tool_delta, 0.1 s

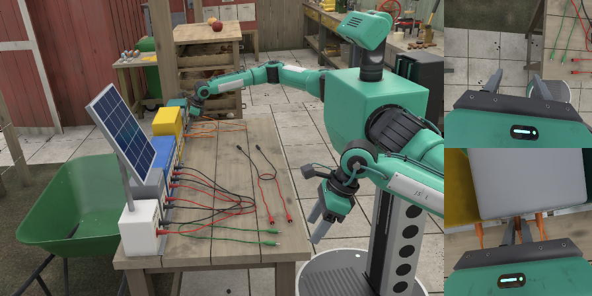R -221 703 1719, -42 91 2, 2 -1 100, 13. L 179 576 716, -42 91 5, 13 0 99, 66. Base. Camera 1610, -3 44 90, 100 8 0

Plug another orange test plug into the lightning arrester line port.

R499500500500500500517 L500500500 B500500500
